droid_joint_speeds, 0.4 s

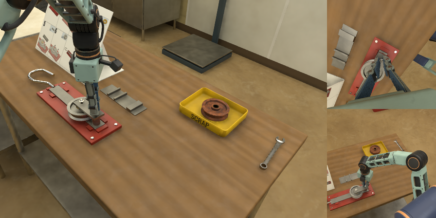R joints 11 35 46 105 -30 53 -86, 467 191 87, 0 0 -100, -72 -69 0, 12. Torso joints 374. Base. Camera 129 -385 619, 58 51 -63, 69 -72 6

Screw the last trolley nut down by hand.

[-0.40, -0.16, -0.53, 0.00, 0.37, -0.10, 1.91, 1.00, 0.000, 0.000, 0.000, 0.000]
